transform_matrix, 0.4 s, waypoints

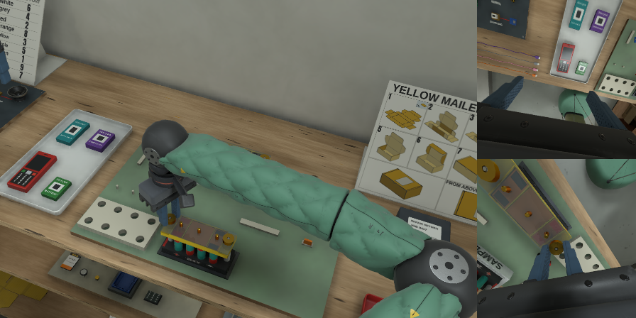R 681 7 917, 0 0 -100, -90 44 0, 23. L 748 477 1112, 0 0 -100, 0 -100 0, 110. Camera 122 -286 1689, 70 19 -69, 33 -94 7
right matrix: -0.442 -0.897 0.001 0.681 -0.897 0.442 -0.001 0.007 0.000 -0.001 -1.000 0.917; gripper: 0.023
left matrix: 1.000 0.001 -0.002 0.748 0.001 -1.000 -0.001 0.477 -0.002 0.001 -1.000 1.112; gripper: 0.110

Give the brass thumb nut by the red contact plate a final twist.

right matrix: -0.671 -0.741 0.003 0.680 -0.741 0.671 -0.002 0.007 0.000 -0.003 -1.000 0.917; gripper: 0.037
left matrix: 1.000 0.001 -0.002 0.748 0.001 -1.000 -0.002 0.477 -0.002 0.002 -1.000 1.112
